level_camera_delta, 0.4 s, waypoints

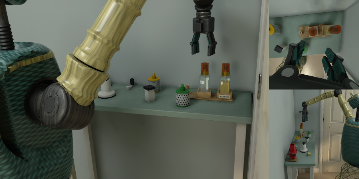R 288 300 1287, 1 100 1, 75 0 -67, 66. Camera 544, -2 34 94, 100 7 0

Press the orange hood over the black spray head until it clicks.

R499496494499500501500
